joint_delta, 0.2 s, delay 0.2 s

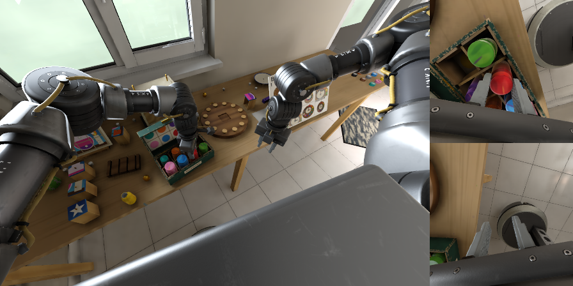R joints 109 51 -128 133 -65 -6 -138, 380 -340 139, 0 0 -100, -83 -56 0, 39. L joints 93 -12 -116 76 -64 9 -117, 492 -60 84, 0 -1 -100, -89 45 0, 36. Torso joints 733. Base. Head -20 54. Camera 118 -25 659, 55 -20 -81, -34 -94 0

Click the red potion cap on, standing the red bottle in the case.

L499500500503500498502515 B500500500 E501500
